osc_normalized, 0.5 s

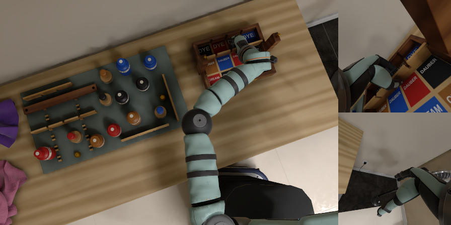R 418 -405 1052, 0 0 -100, 96 -30 0, 81, tips 13 -10 103, 18 89 104, 3 90 105. L 699 108 842, 3 7 -100, -95 -32 -5, 13, tips 13 -27 104, 18 -52 105, 4 -52 105. Base. Camera 315 356 1978, 12 0 -99, 1 -100 0

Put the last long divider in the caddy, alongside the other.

[0.000, 0.000, 0.000, 0.000, 0.000, 0.000, -1.00, 0.000, 0.000, 0.000, 0.000, 0.000, 0.000, 0.000, 0.000, 0.000, -0.001, -0.004, 0.342, 0.000, 0.000, 0.000, 0.69, 0.000, 0.000, 0.000, 0.000, 0.000, 0.000, 0.000, 0.000, 0.000, 0.000, 0.000, 0.000]
